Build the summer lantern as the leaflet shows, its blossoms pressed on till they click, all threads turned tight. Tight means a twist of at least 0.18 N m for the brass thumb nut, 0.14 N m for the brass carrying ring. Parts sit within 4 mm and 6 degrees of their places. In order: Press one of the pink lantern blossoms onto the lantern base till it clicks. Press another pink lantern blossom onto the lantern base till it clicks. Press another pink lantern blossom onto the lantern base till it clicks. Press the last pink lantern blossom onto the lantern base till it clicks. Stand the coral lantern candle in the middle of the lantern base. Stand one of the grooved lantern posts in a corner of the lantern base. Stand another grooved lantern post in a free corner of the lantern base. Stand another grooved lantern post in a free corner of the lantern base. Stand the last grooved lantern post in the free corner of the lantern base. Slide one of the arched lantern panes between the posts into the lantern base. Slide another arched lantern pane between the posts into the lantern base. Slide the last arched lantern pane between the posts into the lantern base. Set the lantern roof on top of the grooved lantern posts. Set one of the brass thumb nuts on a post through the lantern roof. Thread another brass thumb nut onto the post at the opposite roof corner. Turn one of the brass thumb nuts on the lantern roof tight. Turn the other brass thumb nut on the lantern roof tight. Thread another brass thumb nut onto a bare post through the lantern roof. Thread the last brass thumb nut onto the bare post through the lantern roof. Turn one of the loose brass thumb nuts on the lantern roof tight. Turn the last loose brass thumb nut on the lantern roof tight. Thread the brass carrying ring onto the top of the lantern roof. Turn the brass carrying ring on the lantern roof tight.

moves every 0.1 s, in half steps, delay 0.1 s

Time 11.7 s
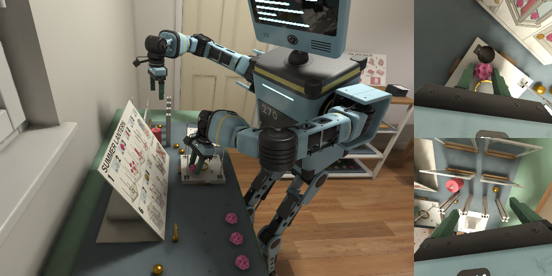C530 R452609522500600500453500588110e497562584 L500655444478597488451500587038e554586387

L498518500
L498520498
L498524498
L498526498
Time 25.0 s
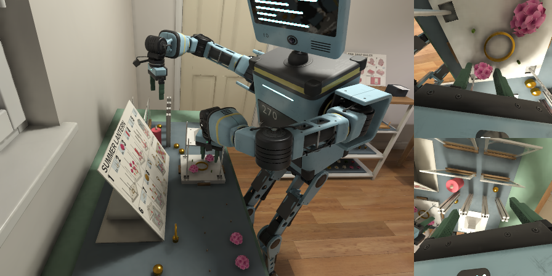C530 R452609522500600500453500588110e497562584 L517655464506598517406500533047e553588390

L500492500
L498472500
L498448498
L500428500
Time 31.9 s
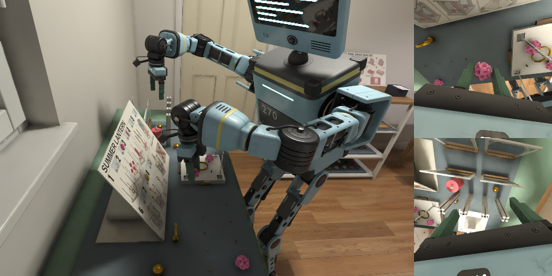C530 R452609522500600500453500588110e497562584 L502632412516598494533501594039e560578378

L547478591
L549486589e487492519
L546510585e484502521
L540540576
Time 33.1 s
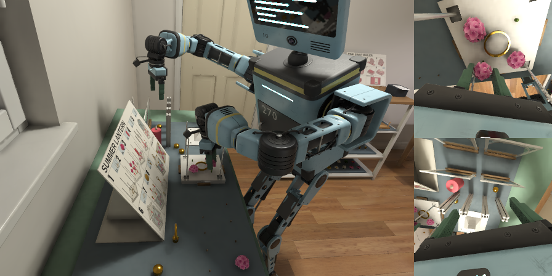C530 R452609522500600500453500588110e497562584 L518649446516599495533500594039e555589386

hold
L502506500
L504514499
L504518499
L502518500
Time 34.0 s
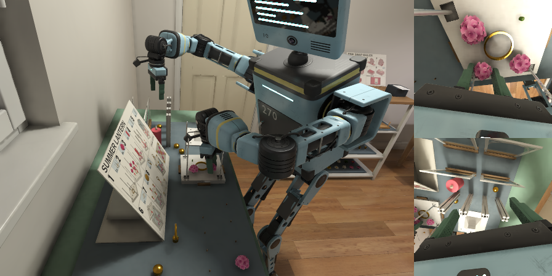C530 R452609522500600500453500588110e497562584 L519654446516599495533500594039e555592386

hold
hold
L498508500
L498518500
L498522500
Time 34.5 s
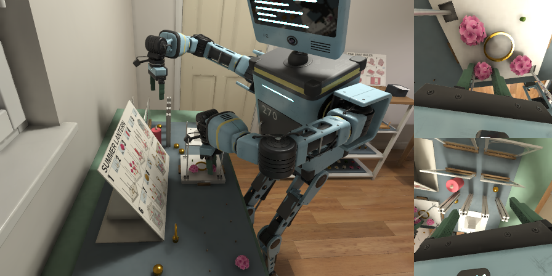C530 R452609522500600500453500588110e497562584 L519655446516599495533500594039e555592386

L498526498
L498526498
hold
L498528498
L498526498
L498520498
L498512500
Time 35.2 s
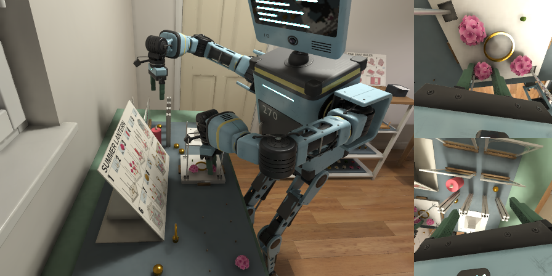C530 R453609522500600500453500588110e497562584 L519655446516599494533500594039e555592387

L498506500
L498500500
hold
hold
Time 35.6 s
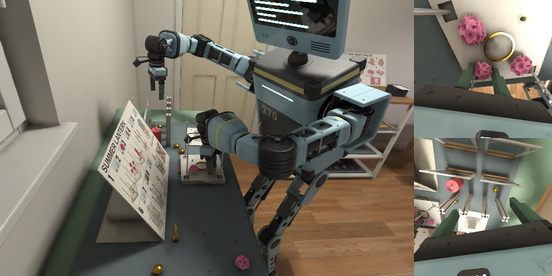C530 R452609522500600500453500588110e497563584 L519655446516599495533500594039e555592386

L498498500
L498496500
hold
hold
L500500500500500500500
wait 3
L500500500500500500510
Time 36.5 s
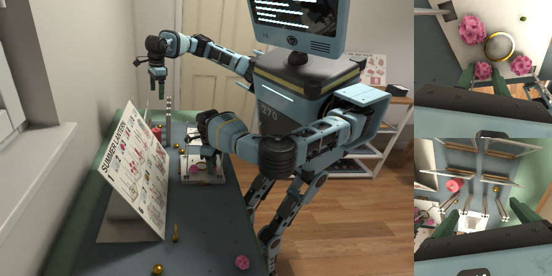C530 R452609522500600500453500588110e497562584 L519655446516599495533500594039e555592386

L500500500500500500508
hold
hold
L500492500
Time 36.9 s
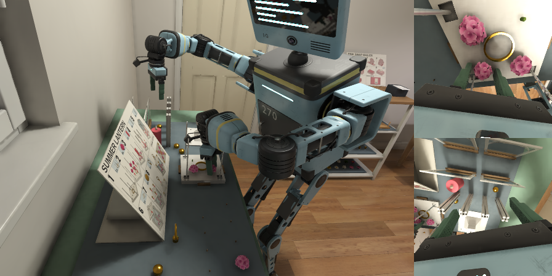C530 R452609522500600500453500588110e497562584 L519655446516599495533500594047e555592386

L500472500
L500448500
L500424500
L500408500
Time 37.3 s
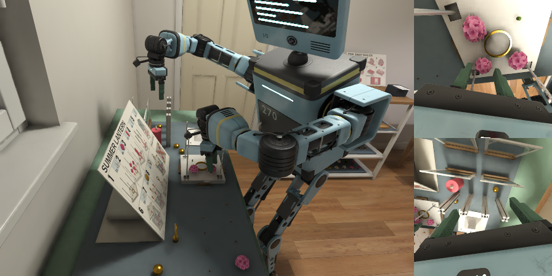C530 R452609522500600500453500588110e497562584 L519647446516599495533500594047e555587386

L500400500e498444498
L502398498502502500500e502430498
L503398491e511414492
L506402475500500502500e521416482
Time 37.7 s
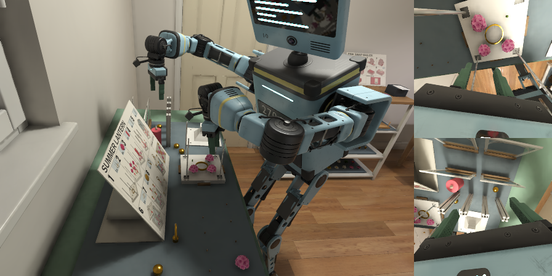C530 R452609522500600500453500588110e497562584 L519627446515599495533499594047e555577385

L511418451501500506500e540426462
L515442428504500509500e553456444
L517476412504500511500e563492430
L517508401504502511500e570514424
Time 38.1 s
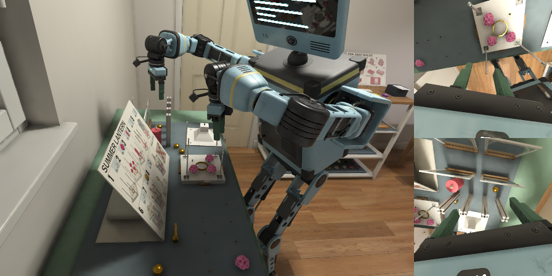C530 R452609522500600500453500588110e497563584 L522609433510599497534500594047e567562373

L517526401504502511500e574524428
L517536403504500511500e577530433
L517542405504500511500e579534441
L517542405504502509500e580534449
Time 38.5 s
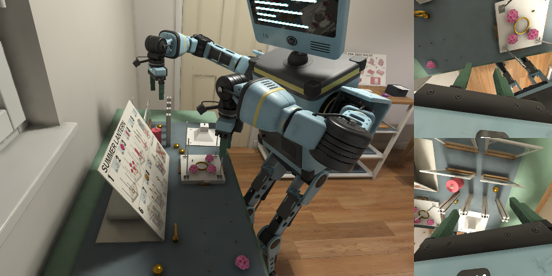C530 R452609522500600500453500588110e497563584 L525614414502600500534500594047e579566361

L517540405504502511500
L515542406504500511500
L518542407502500512500
L518540407502500512500
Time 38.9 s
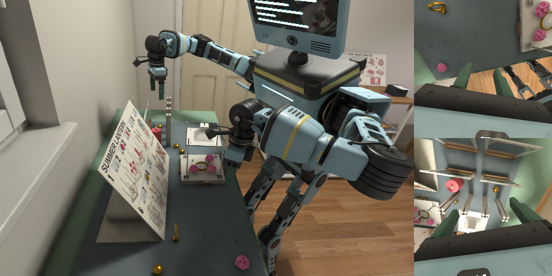C530 R452609522500600500453500588110e497562584 L529623393493600503535499594047e598574351

L517542405504502511500
L515542406504502511500
L515540406504500511500
L516540410504500511500
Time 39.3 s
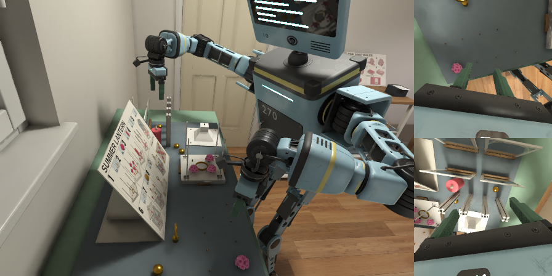C530 R452609522500600500453500588110e497562584 L533632372485599506536500593047e615580347

L517542414504500511500
L513544428502500510500
L508542456501500506500
L503534483
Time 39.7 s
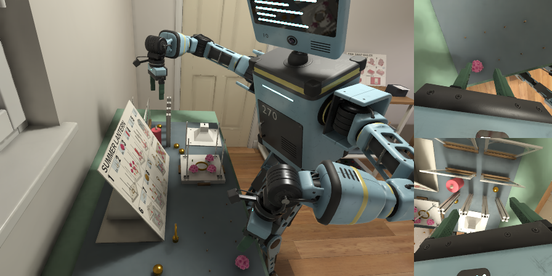C530 R452609522500600500453500588110e497562584 L536642354477597509537500593047e626584346

L499518496
hold
L500500500
hold
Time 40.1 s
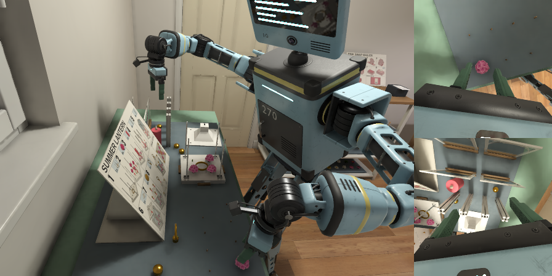C530 R452609522500600500453500588110e497562584 L536646352476597509537500593047e626586346

L502504500500500500509
L504518499
L506534501
L504548499
L502552500e496510501
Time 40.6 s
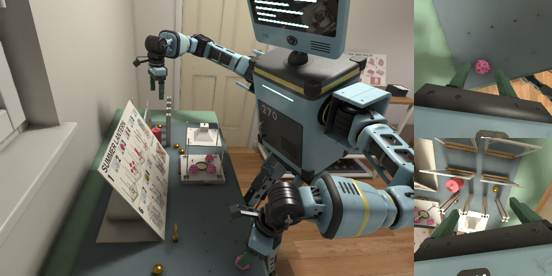C530 R452609522500600500453500588110e497562584 L537651352476597509537500593056e627588346

L500544500e496508501
L498528498e496506501
hold
hold
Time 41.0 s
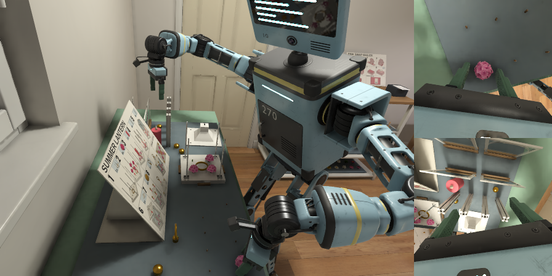C530 R452609522500600500453500588110e497562584 L537660351476597509537500593056e626589346

hold
L500500500500500500470
hold
hold
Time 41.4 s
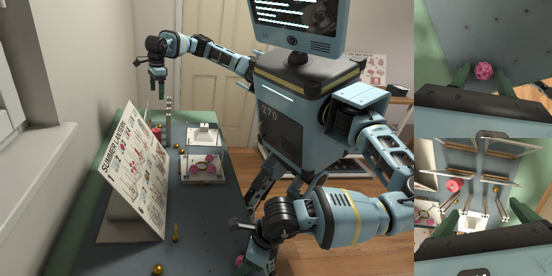C530 R452609522500600500453500588110e497562584 L537660351476597509537500593046e626589346

hold
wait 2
L500494498
L500474500
L496456511
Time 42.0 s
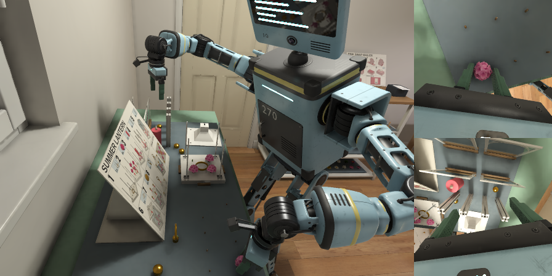C530 R452609522500600500453500588110e497562584 L537659352476597510537500593039e626589346

L487448539
L478450567
L471458585
L466468594e451488501
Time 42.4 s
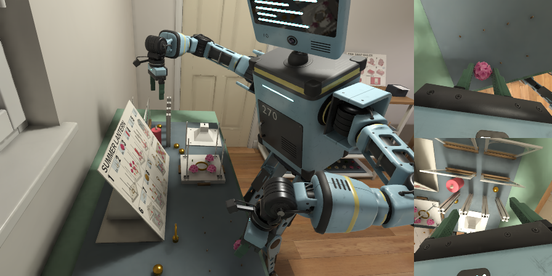C530 R452609522500600500453500588110e497562584 L534648362476597509537500593039e622586346

L464470596e444490504
L466470595e440494507
L466470595
L466472595
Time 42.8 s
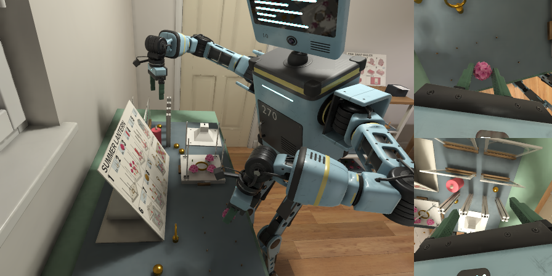C530 R452609522500600500453500588110e497562584 L527642380475597509537500593039e612585347

L466468594
L466470595
L466470595e420484531
L466470595e419480537
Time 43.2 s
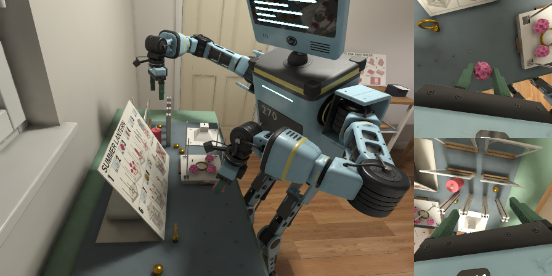C530 R452609522500600500453500588110e497563584 L520635401476597509537500593039e596583351

L466472595e418482543
L466472595e419482549
L468470595
L466470595
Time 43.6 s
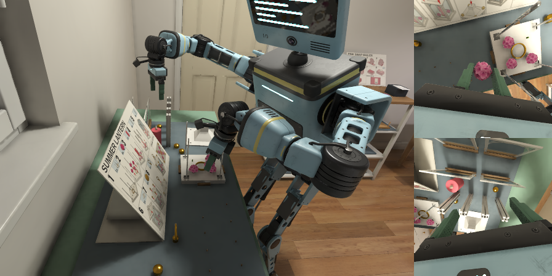C530 R452610522500600500453500588110e497563584 L512629422476597510537500593039e578579361

L466474595
L466482595
L466500595
L467524589e444504575
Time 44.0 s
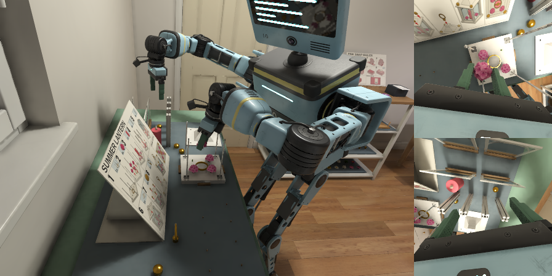C530 R452609522500600500453500588110e497563584 L504623446476597510537500593039e559576379

L473554574500500500500e457518565
L479576555
L488590533
L493586516
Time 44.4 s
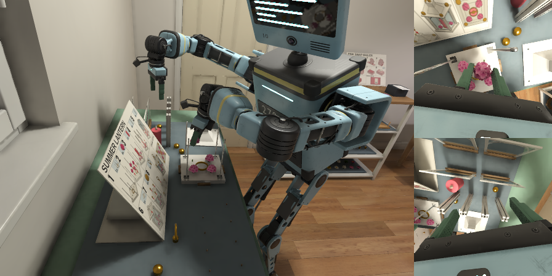C530 R452609522500600500453500588110e497563584 L499634460476597509537500593039e552580389

L497566505
L500542500
L502520500
hold
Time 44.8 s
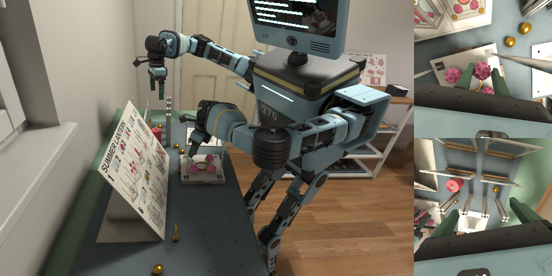C530 R452609522500600500453500588110e497563584 L498648463476597510537500593039e552589392

hold
L500508500
L500516500
L500518500
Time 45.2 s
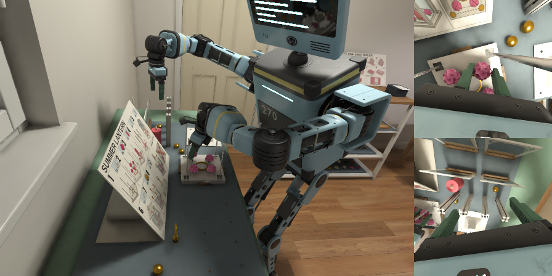C530 R452609522500600500453500588110e497563584 L498650463476597510537500593039e552590392

L500516500
L500516500
L498514498e500500502
L498512500
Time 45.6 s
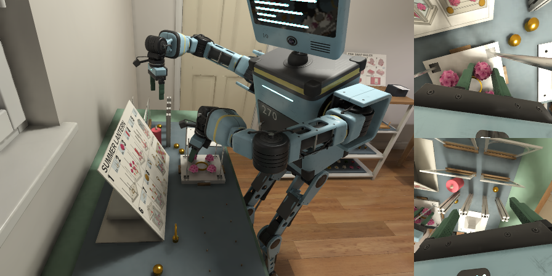C530 R452609522500600500453500588110e497563584 L498654462476597510537500593039e552592392

hold
hold
hold
L500510500
L500518500
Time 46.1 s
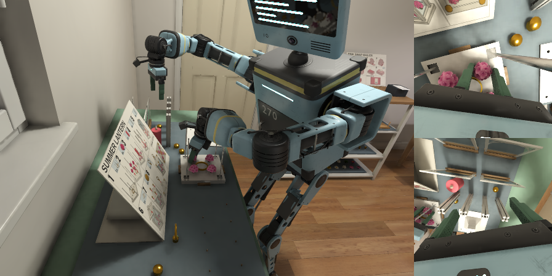C530 R452609522500600500453500588110e497562584 L498655462476597510537500593039e552592392

L500524500
L498528500
L498528500
L498530500
hold
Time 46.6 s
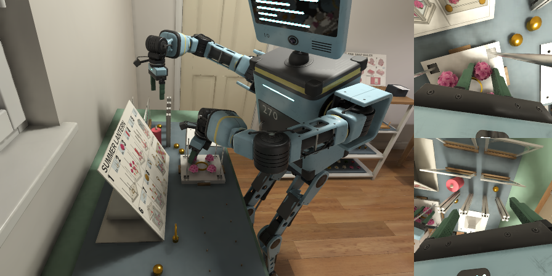C530 R453609522500600500453500588110e497562584 L498655462475596510537500593039e552592392

L498528500
L498522500
L498514500
L498508500
L498504500
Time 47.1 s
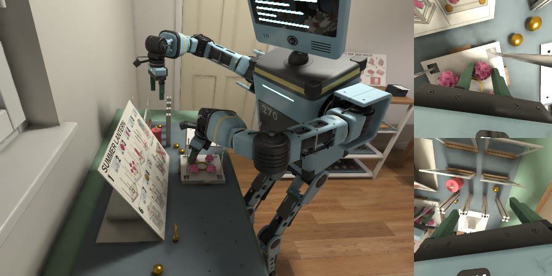C530 R452609522500600500453500588110e497562584 L498655462475596510537500593039e552592392

L498502500
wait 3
L498500500
L498498500
hold
L498496500
hold
hold
L500500500500500500500
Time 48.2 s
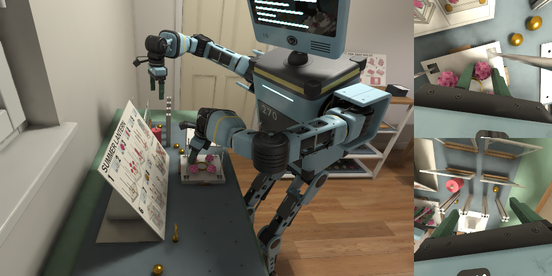C530 R452609522500600500453500588110e497562584 L498655462476597509537500593039e552592392

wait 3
R500500500500500500460 L500500500500500500510
R500500500500500500460 L500500500500500500508
R500500500500500500460
R500502500500500500469
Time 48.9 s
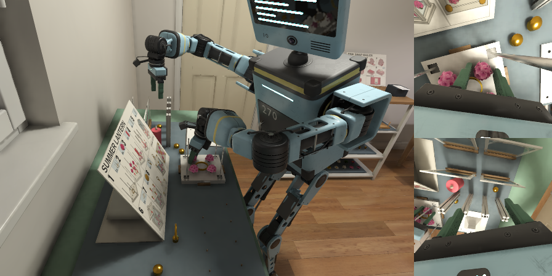C530 R452609522500600500453500588083e497562584 L498655462476597509537500593047e552592392

hold
hold
R501504496500502500500 L500492500
R501514484498506502500 L500472500
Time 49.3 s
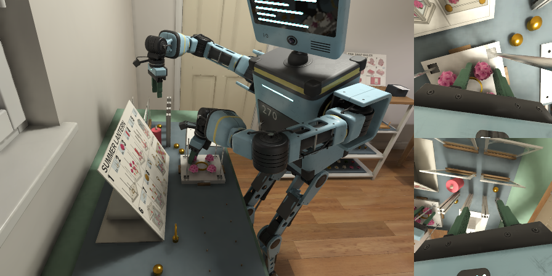C530 R452609522500600500453500589059e497562584 L498655462476597509537500593047e552592392

R502526467499512504500 L500446498
R503540451497520507500 L501422496
R503550438497526509500 L507416481
R504556432497528509500 L518424452499500496500e521454458
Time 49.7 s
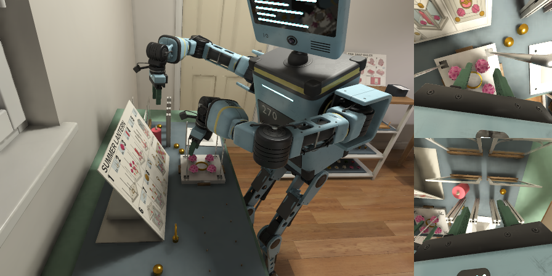C530 R453616514496600499464500593059e495563581 L499641462476597509537500593047e552587391

R504556430496528509500 L529442426499500492500e534460441
R504552432496526511500 L536458408499500492500e546474431
R504546442497522509500 L537470402497500492500e554482429
R503534459499516506500 L537474400497500492500e557484435
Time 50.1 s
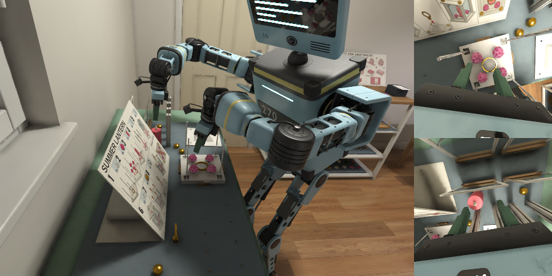C530 R454628499489599498484500599059e490565572 L505630444480598508537500593047e559579379

R500520476499510504500 L537472402496500491500
R500510490 L537472402496500491500
L537474402497500492500
L537474402497500492500
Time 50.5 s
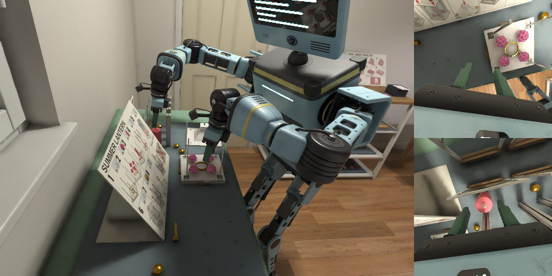C530 R454632494486599499490500600059e488566567 L513623423486599506537500593047e572576365

L539474401496500491500e564484460
L537472400496500491500e565482464
L537472400497500492500e563486468
R500502500 L537474402497500492500e560490473
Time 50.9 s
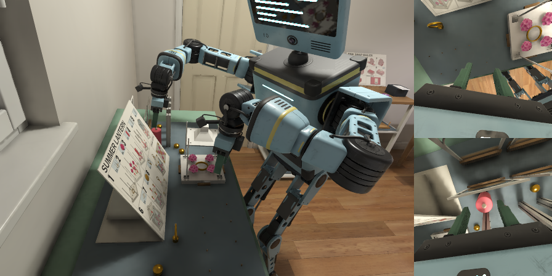C530 R454632494486599498490500600059e488566567 L521618400492600503537500593047e587573356

R500500498500502500500 L537472404496500491500e555490478
L536474404496500491500e550490483
R500500500500500500500 L531478415497500492500
L523482437
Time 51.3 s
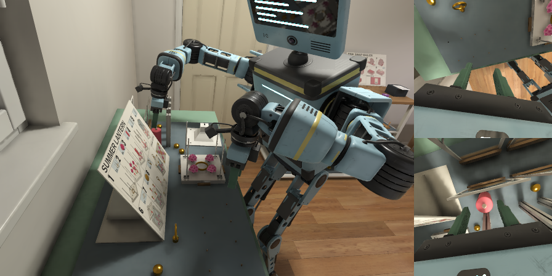C530 R454632494486599499491500600059e488566566 L529612379498600501537500593047e599571351

L515490461497500496500
L507494482
hold
hold
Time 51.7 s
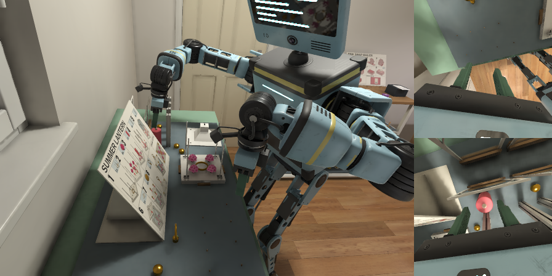C530 R454632494486599499491500600059e488566566 L532610372500600500537500593047e604570349

R502520502
R505542503
R503562504
R500568500e494522491
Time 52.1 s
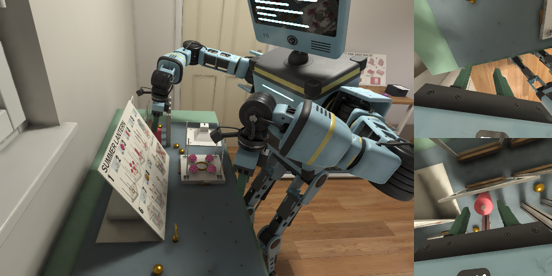C530 R455638495486599499491500600059e488568567 L532610372500600499537500593047e604570349

R500562500
R500544500
R500526500
hold
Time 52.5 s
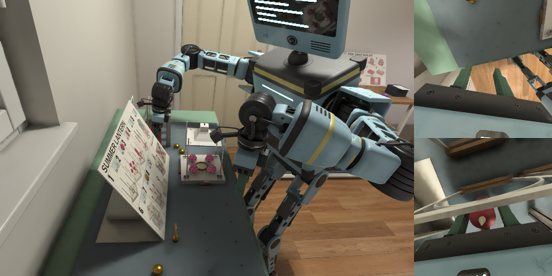C530 R454651495486599499491500600059e487573565 L532610372500600499537500593047e604570349

hold
hold
R500498500500500500472
hold
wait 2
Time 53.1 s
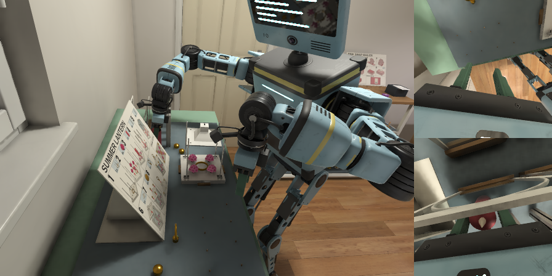C530 R454651494486599499491500600046e487573565 L532610372500600499537500593047e604570349

hold
hold
R500490500
R500470500
R500442500
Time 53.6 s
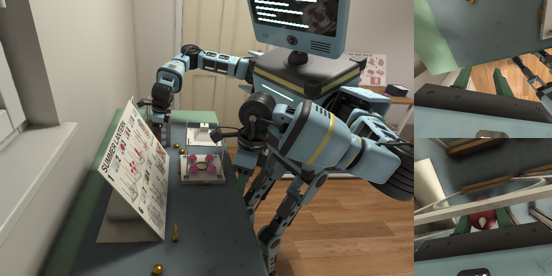C530 R454648495486599499491500600044e487572565 L532610372500600500537500593047e604570349

R500416500
R502400500
R502396500e509454503
R503396495e508454497
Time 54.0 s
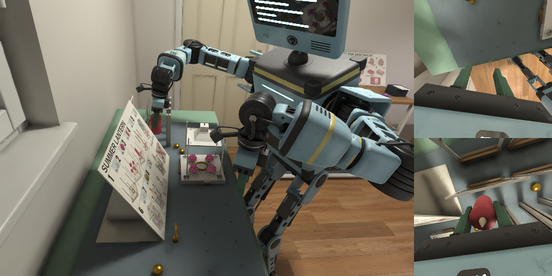C530 R455630495486599498491500600044e488567567 L532610372500600499537500593047e604570349

R506394489e506458491
R511400474e502456477
R520408454e501456459
R531438435e496466444
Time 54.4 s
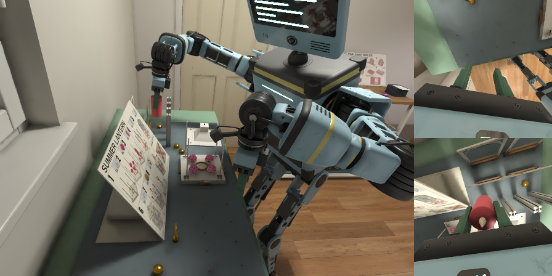C530 R456608490486599498491500600044e490557565 L532609372500600499537501593047e604570349

R538466418e493472428
R547494410e494478422
R555514411 L500502500
R563524422
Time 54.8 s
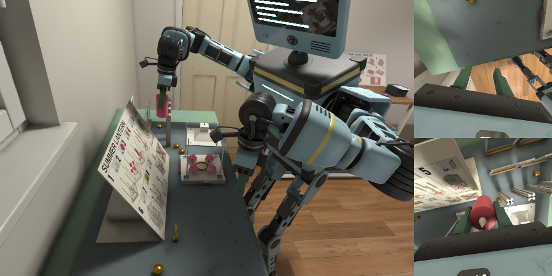C530 R466602472486599499491500600044e489550550 L532610372500600499537500593047e604570349

R577524433
R588524447
R594522461e507490460
R597530472e506490466
